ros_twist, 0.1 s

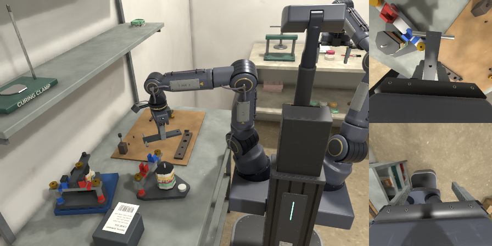R 418 -153 311, 0 0 -100, 0 -100 0, 110. L -77 509 164, 1 0 -100, 84 55 1, 31. Base. Camera -953 124 799, 81 26 -53, 27 -96 -7

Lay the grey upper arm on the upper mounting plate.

right_twist: {linear: {x: 0.000, y: 0.000, z: 0.000}, angular: {x: 0.00, y: 0.00, z: 0.00}}
right_gripper: {position: 0.110}
left_twist: {linear: {x: -0.208, y: -0.085, z: 0.030}, angular: {x: -0.01, y: -0.01, z: -1.25}}
left_gripper: {position: 0.022}
cmd_vel: {linear: {x: 0.000, y: 0.000}, angular: {z: 0.00}}
